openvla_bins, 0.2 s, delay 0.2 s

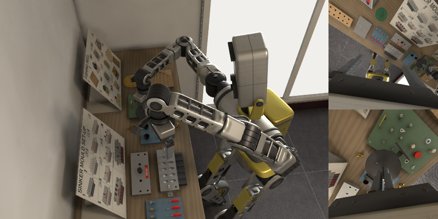R -92 -14 1640, 3 65 76, 58 -63 52, 7. L -11 103 1052, 3 65 76, -45 -67 59, 110. Base. Camera 2166, -3 -65 -76

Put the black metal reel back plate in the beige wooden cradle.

132 111 142 131 180 189 0 128 128 128 128 128 128 255 128 128 128
